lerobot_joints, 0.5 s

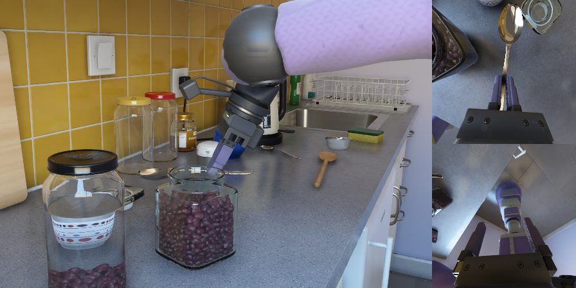R joints 116 9 -88 85 -67 97 -102, 326 37 290, 0 0 -100, 0 -100 0, 68. L joints 76 52 -83 86 55 -90 116, 419 310 93, 14 41 -90, 98 -18 7, 8. Torso joints 461. Camera -262 544 289, 92 -32 -22, -32 -95 2
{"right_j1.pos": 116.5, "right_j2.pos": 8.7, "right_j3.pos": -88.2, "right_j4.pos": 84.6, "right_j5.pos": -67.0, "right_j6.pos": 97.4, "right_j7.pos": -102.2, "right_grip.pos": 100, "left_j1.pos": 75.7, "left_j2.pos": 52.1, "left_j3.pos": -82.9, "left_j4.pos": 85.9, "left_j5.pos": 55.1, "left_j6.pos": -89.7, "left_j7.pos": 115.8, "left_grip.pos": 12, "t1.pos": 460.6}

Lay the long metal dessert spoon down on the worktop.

{"right_j1.pos": 116.5, "right_j2.pos": 8.6, "right_j3.pos": -88.2, "right_j4.pos": 84.6, "right_j5.pos": -67.0, "right_j6.pos": 97.3, "right_j7.pos": -102.1, "right_grip.pos": 100, "left_j1.pos": 70.7, "left_j2.pos": 44.7, "left_j3.pos": -89.8, "left_j4.pos": 78.1, "left_j5.pos": 50.3, "left_j6.pos": -83.5, "left_j7.pos": 116.2, "left_grip.pos": 0, "t1.pos": 460.8}
